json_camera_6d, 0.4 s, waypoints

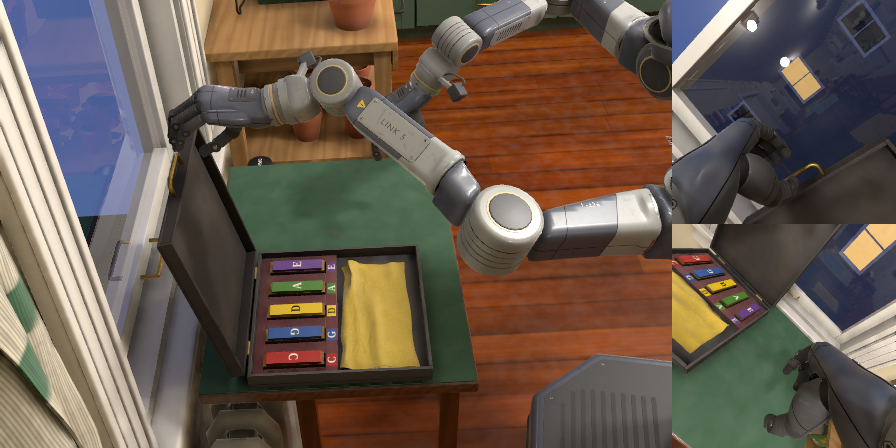R 116 -137 1584, 6 75 66, -98 16 -9, 40, tips 15 9 125, 15 84 125, 7 44 74, -10 41 66, -22 39 60. L -211 -122 1239, -59 61 53, 81 44 39, 26, tips 15 -26 124, 21 -67 125, 4 -68 125, -12 -68 122, -28 -70 109. Base. Camera 1092, -6 -75 -66
{"right": {"position": [0.116, -0.137, 1.584], "rotation": [0.178, 0.639, -0.749, -0.982, 0.163, -0.095], "gripper": 0.040, "thumb": [0.015, 0.009, 0.125], "index": [0.015, 0.084, 0.125], "middle": [0.007, 0.044, 0.074], "ring": [-0.010, 0.041, 0.066], "little": [-0.022, 0.039, 0.060]}, "left": {"position": [-0.211, -0.122, 1.239], "rotation": [-0.003, -0.656, 0.755, 0.811, 0.440, 0.386], "gripper": 0.026, "thumb": [0.015, -0.026, 0.124], "index": [0.021, -0.067, 0.125], "middle": [0.004, -0.068, 0.125], "ring": [-0.012, -0.068, 0.122], "little": [-0.028, -0.070, 0.109]}, "base": [0.000, 0.000, 0.000]}

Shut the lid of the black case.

{"right": {"position": [0.116, -0.137, 1.584], "rotation": [0.178, 0.639, -0.748, -0.982, 0.163, -0.095], "gripper": 0.039, "thumb": [0.015, 0.009, 0.125], "index": [0.015, 0.084, 0.125], "middle": [0.007, 0.044, 0.075], "ring": [-0.010, 0.041, 0.065], "little": [-0.022, 0.039, 0.060]}, "left": {"position": [-0.214, -0.124, 1.237], "rotation": [-0.003, -0.655, 0.755, 0.806, 0.446, 0.390], "gripper": 0.026, "thumb": [0.015, -0.026, 0.124], "index": [0.021, -0.068, 0.125], "middle": [0.004, -0.068, 0.125], "ring": [-0.012, -0.068, 0.122], "little": [-0.028, -0.069, 0.109]}, "base": [0.000, 0.000, 0.000]}
